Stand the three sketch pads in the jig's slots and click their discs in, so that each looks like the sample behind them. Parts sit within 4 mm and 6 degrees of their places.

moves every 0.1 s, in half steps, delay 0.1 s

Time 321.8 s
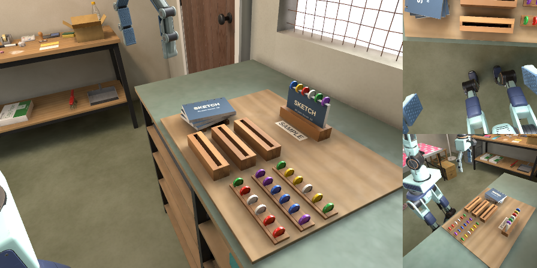C535 R469540384500600500567500426138e413447321

hold
B499497494
B497491479
B495485464
B494483458
B495486466
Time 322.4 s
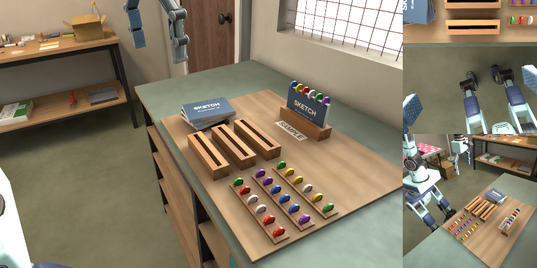C535 R477540374500600500561500421138e416447317

B498493482
hold
hold
hold
hold
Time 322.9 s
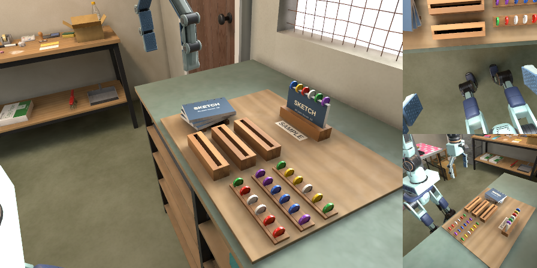C535 R481540368500600500557500418138e418447312

hold
hold
R500496500
R500484500e500484500
R500468500e500466500
R500456500e500456500
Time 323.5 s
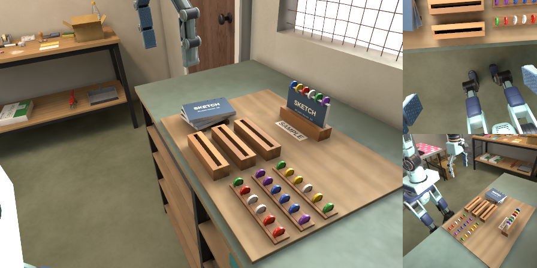C535 R481537368500600500557500418138e418446312

R500456500e500458500
R500458500e500458500
R500472500e501466503
hold
hold
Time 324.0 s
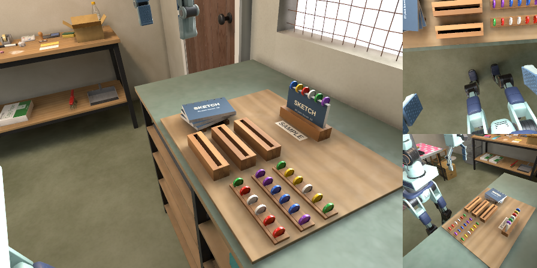C535 R481527368500600500557500418138e418435312

hold
hold
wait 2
R499504502
R497512508501502503500
R493522515500504506500
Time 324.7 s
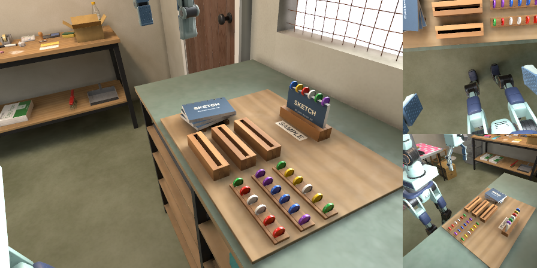C535 R481527368500600500557500418138e418434313

R491532520499504508500
R489542526501506511500e518510540
R488550530500508513500e517514550
R486558535498510512500e519518557
R485568537498512512500e518522565
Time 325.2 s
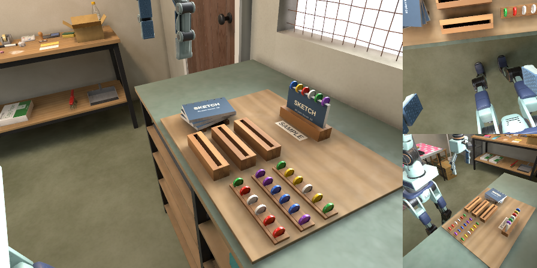C535 R479537374491600500553505415138e422437321

R485574539498514512500e514528572
R485578539497516509500e507534578
R487582538496518505500e499540584
R490586537495518503500e491546590
R493586533494518498500e482552589
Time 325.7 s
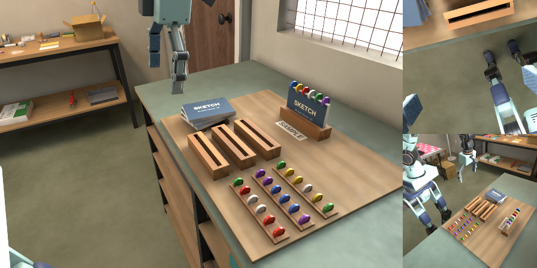C535 R475558385481598499540507408138e426446343

R499586534494518492500e470560589
R506580532494518487500e458566585
R513574530494516481500e448572584
R519566530495514477500e438576576
R525556532498512474500e433578568
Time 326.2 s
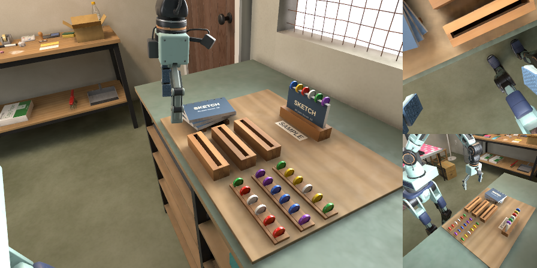C535 R475580394488599495524498403138e417463367

R530544536501508471500e426582557
R533532539503504467500e421582547
R531518544503502465500e420582536
R529506550505500466500e419582527
R526498555509496467500e422580518
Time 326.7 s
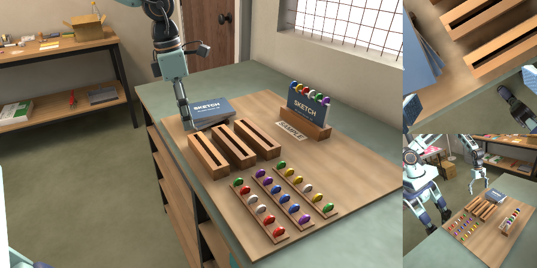C535 R483591403512599495516493401138e398485382

R519488557511494468500e425574508
R512482557510492470500e432570502
R506478557510490472500e440560497
R501478553510492476500e449552493
R497478547509492480500e458544492
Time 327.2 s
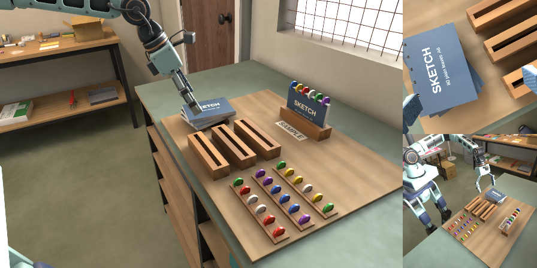C535 R488588420543590505520497402138e379505384

R495480540508492484500e468540494
R495484532506494487500e475530494
R495490520504496493500e481516494
R496494511503496497500e491510497
R499498504501498498500e496504499
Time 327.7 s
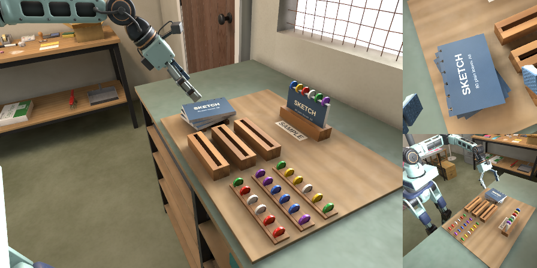C535 R487583430554583514525500403138e371514383

hold
hold
hold
R512520502503500492486
R525540506505500485500
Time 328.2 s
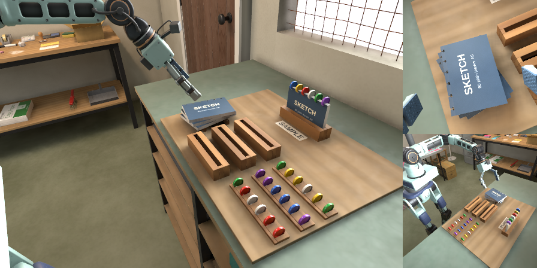C535 R487583430555582515526500403138e370515382

R535552510506500481500
R535554510506500481500e502568501
R529546508505500485500
R521536507503500491500
R518528504502500494500
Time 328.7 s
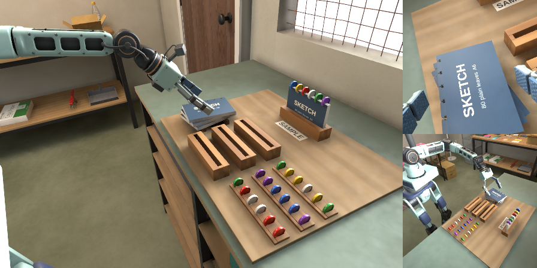C535 R495596433566572518525501403124e371529383

R514524503501500498477
R508516503
hold
hold
hold
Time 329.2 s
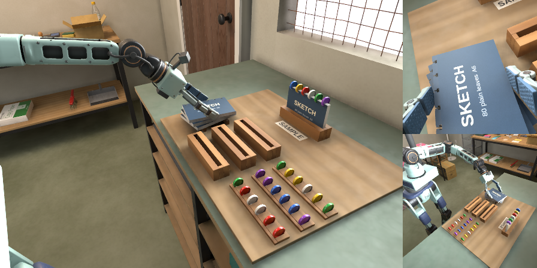C535 R498601433568571518525501403105e373533383

R500500500500500500494
R500496500
R500476500502502501500
R504454501508508503500e499478502
R508452501518522508500e507478504
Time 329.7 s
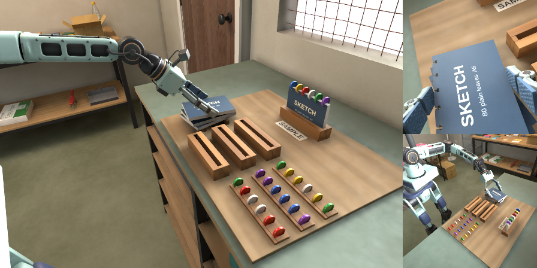C535 R498597433568571518524503403104e373532384

R514460503529536514500e518478508
R520466505538548519500e528476512
R522466503542554520500
R527466501544558519500
R529464501542558519500
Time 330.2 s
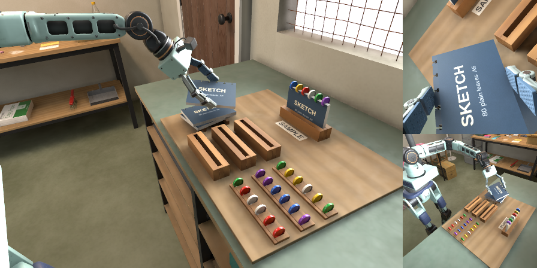C535 R502588434563576515487530406104e379525386

R532466500542560519500e547480512
R534466499540560518500e547486512
R534468494540562518500e549486510
R533472490540562518500
R530484481539562515500
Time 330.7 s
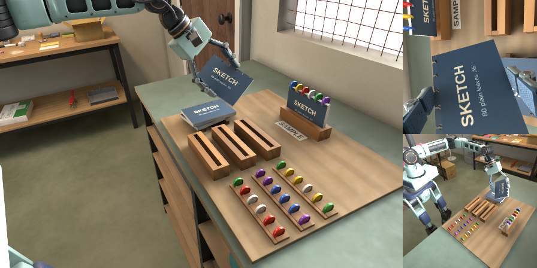C535 R511578433556582510430553452104e391519389

R528482474537564515500
R525490462535566514500e535490503
R526496454533566513500e533494503
R525502451533564513500e531494502
R524506449532566513500e529496501
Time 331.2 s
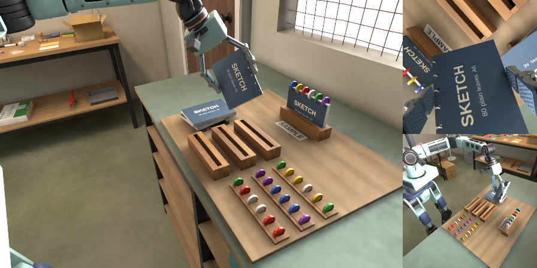C535 R519575424549587507414547520104e401515390

R527512450530568512500e535500501
R530516449528568512500e540504501
R534520450528568512500e549502500
R534522455526564511500e549504498
R526518467519548506500
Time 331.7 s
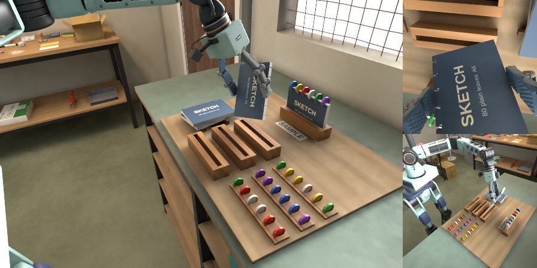C535 R527580410541591502442524578104e412515390

R516510478511530504500
R506504487506516502500
R504502493504508501500
hold
hold
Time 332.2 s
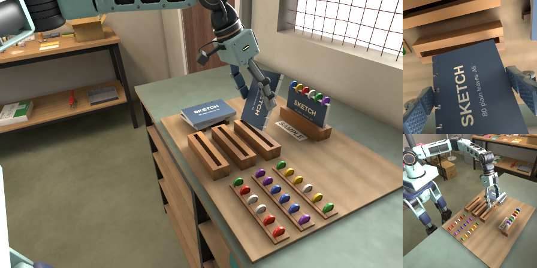C535 R531582405538593502460515591104e418515390

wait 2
R501506504500502500500
R502512507
R503512503
R500508500
R500504500501498496500
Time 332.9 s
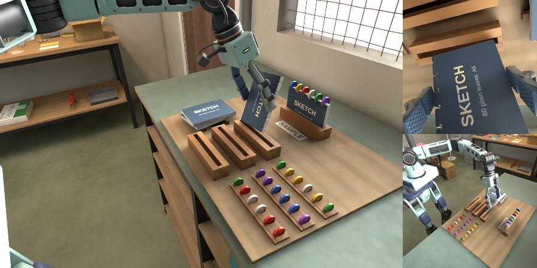C535 R531584406538593501461515591104e418516390

R497502501503498491500
R492502497508498482500e454514505
R489500496511496474500e433518505
R485500495512496470500e423522502
R483502494513496468500e418530498
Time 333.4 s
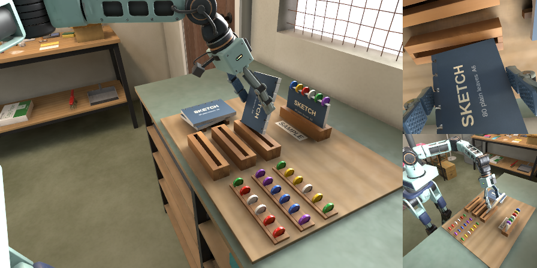C535 R530585406549587508460514591105e409519391

R482508492511494468500
R484510490510496470500
R490506492506498481500
hold
hold
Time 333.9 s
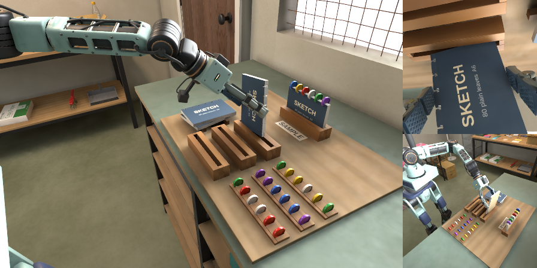C535 R526587404569571518461515591105e390528389

hold
R499500502502500501500
hold
R498506499503500499500
R495516496503500497500
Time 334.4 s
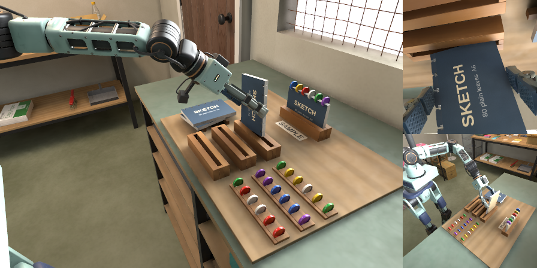C535 R526587404569570519461515591104e390528389

R493526489509500499500e495528496
R496536482516500508500e513524500
R502532482519500513500e524512504
R504522489513500511500
R502512494506500506517
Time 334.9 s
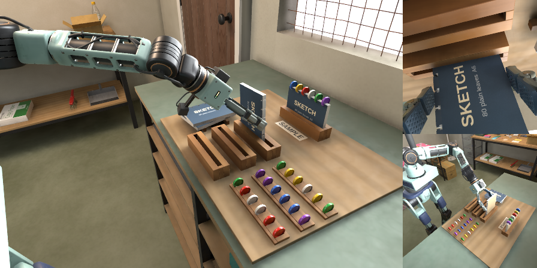C535 R525593401567570526460503592105e392533389

R498504499503500503500
hold
R500500500
hold
hold
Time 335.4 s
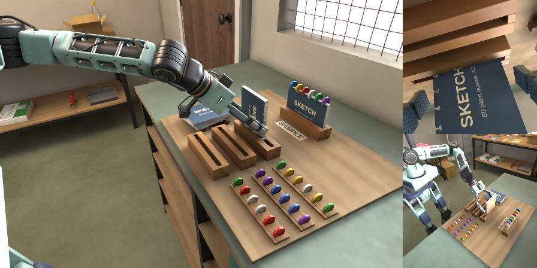C535 R525595401564571529460499592122e394533389

R500500500500492500500
R503502499502478501500
R508502494504462499500e549540500
R514502490507450498500e580528502
R518500485510444497500e614502501
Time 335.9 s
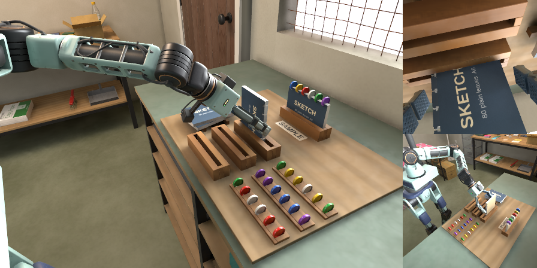C535 R526595400559570539446498584122e399537389

R519496481511440498500e639472496
R518496477510440497488e651452486
R515496474509442499500e651444471
R512494470509440499469e655444453
R509494467509440499500e644452441
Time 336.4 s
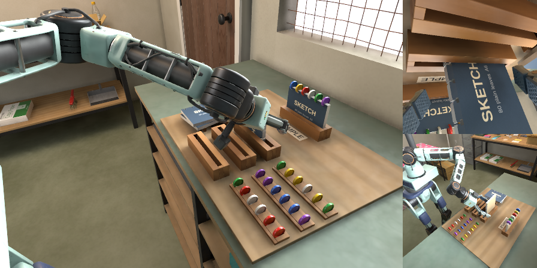C535 R530594395531564570410495544116e434530387

R509494467509440499467
R510492470509442499500
R512496470510442497467
R515494474510444497500
R515494480507452498468
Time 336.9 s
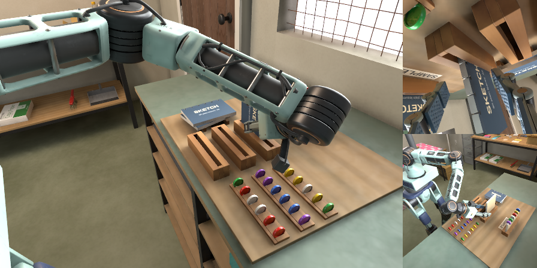C535 R534592387489557581401497489061e467528368

R511494487505464497500
R507496492504480499500
R503498497503490499500
Re524418466
R501500503e527400463
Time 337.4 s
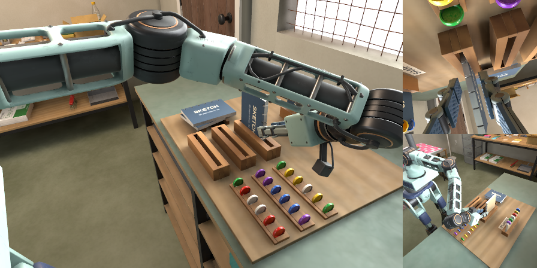C535 R536591383466554577408499460030e480531354

hold
hold
hold
hold
R494508511e499494502
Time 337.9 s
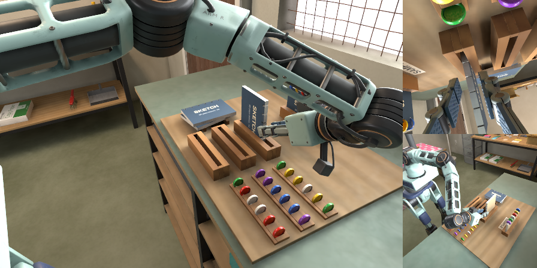C535 R537591383466554577408499460030e483518350

R489514526e499490504
R487516532501498498500e497486503
R490516528e497488501
R494510519e500492500
R497506509498500499478
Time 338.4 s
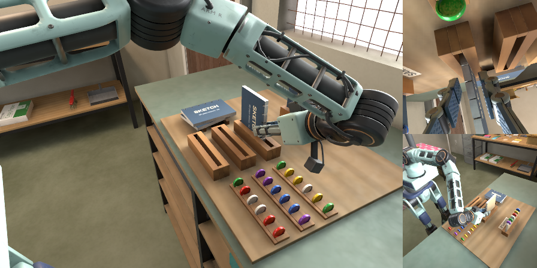C535 R534595389466554577409500459030e483515350

hold
hold
hold
hold
hold
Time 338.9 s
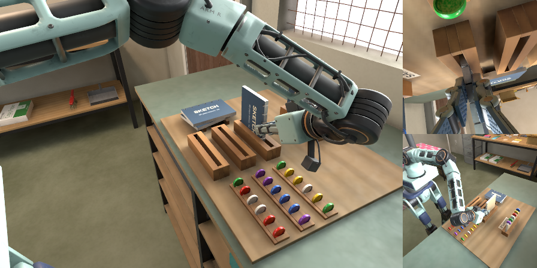C535 R534595390466554577409500459010e482515350

R500496500498500499497
R499476502487500494497
R499454502474500489497
R497446503465500484497
R500454500460500482497e437446555
R502458501456498481497e435460554
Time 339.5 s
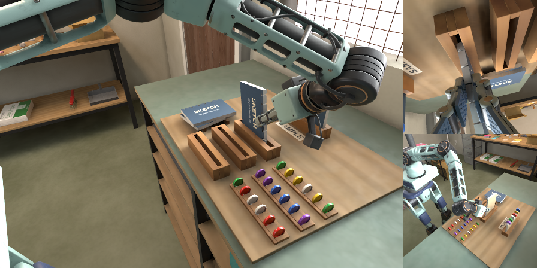C535 R533588390471569566408500460010e475505358

R501462503456498481497e434472552
R499470504458500481497e437484548
R499476504458500481497e438494545
R499482504458500481497e442506541
R498488506458500481500
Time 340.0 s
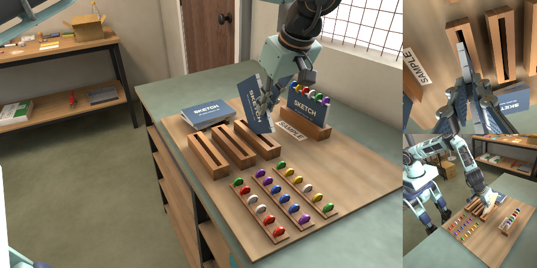C535 R533579391486594532409500459010e457498372

R497490508458500481500
R497494508456500481500
R497500508458500481500
R497506508460498482500
R498508506465498484500e477548519
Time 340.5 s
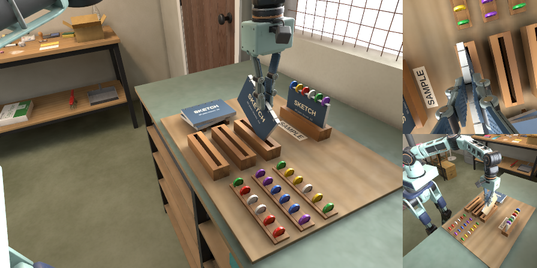C535 R533577393503600491408500460010e444505381

R499506504475500487500e485542514
R499504502485500493500
R500500500
R500500500498500499500
hold
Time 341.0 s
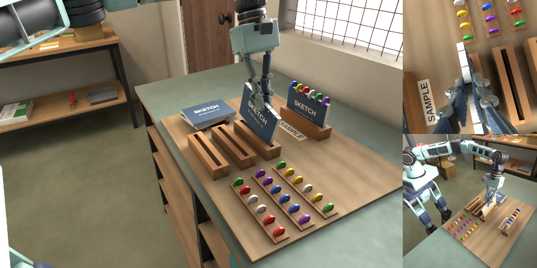C535 R532578393513595471409500459010e441513384

hold
hold
R498504499493500496500
R498508499485502493500
R496510505482502492500
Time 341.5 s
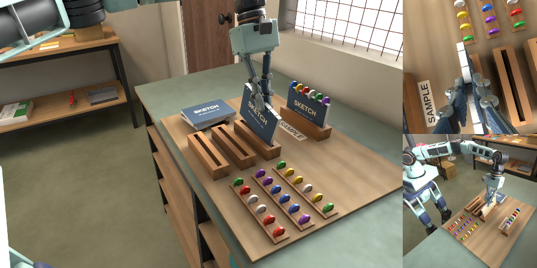C535 R532579393514594468409500459010e440514384

R494510511482500492500
R493514515482500492500
R494520513484500492500
R495524509491500497500
R496526507496500499500
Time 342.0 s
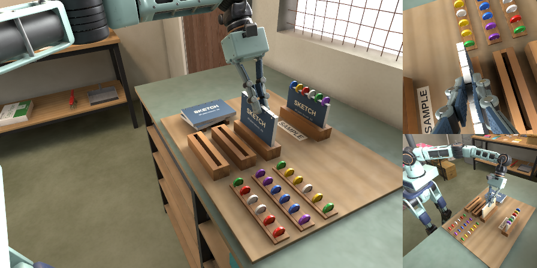C535 R531582396521585453408500460010e441523385

R499522504
R499518504
hold
hold
hold
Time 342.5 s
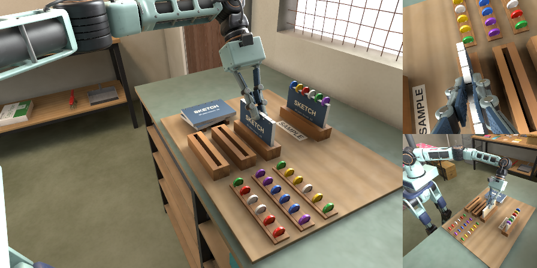C535 R530587397522584450408500460010e441526384

R500500500500500500500
hold
R500500500500500500497
R500500500500500500497
R500500500500500500520
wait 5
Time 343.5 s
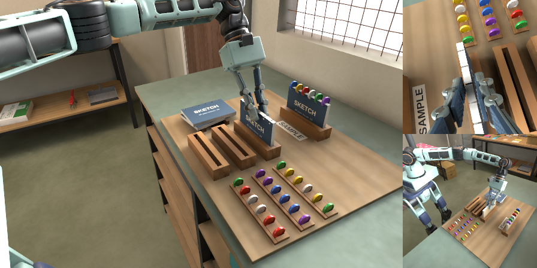C535 R530587397522584450408500460023e441526384

R500492500
R500468500
R494450504502494501507
R483450513502482501500
R471458524501466503518
